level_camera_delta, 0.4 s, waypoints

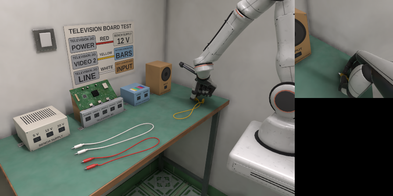R 272 497 1086, -21 97 16, 63 1 77, 0, tips 24 52 154, 26 80 156, 9 62 94, -14 59 83, -31 57 75. Base. Camera 508, 0 41 91, 100 0 0

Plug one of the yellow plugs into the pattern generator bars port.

R497516498499500500500t501504499i500497499m500500499r500501500l501500500 B500500500
